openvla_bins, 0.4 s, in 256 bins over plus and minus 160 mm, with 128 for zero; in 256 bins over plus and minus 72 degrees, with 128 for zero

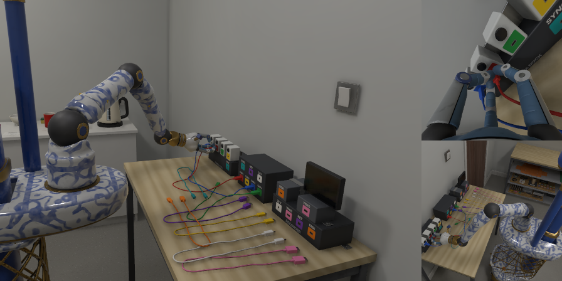R 9 27 1578, 87 18 45, -27 95 16, 1, tips 0 -1 141, 12 4 145, -11 4 146. Base. Camera 547, 4 -96 -27

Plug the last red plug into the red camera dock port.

129 129 128 128 128 128 59 128 135 122 120 124 116 136 124 116 128 128 128
